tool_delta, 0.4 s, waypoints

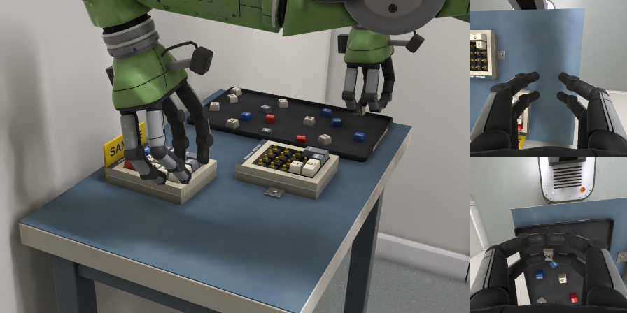R 245 412 1021, 13 99 -7, -50 0 -87, 0, tips 18 -10 128, 18 5 127, -18 13 131, -18 -14 131. L -59 350 686, 32 95 -4, -42 10 -90, 30, tips 18 23 146, 18 -23 147, -18 -23 147, -18 23 147. Base. Camera 452, 1 44 90, 100 -2 0

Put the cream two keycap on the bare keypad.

R496591478512500417500t500500499i500499500m500491495r500509495 L500500500500500500499t500500500i500500500m500500500r500500500 B500500500
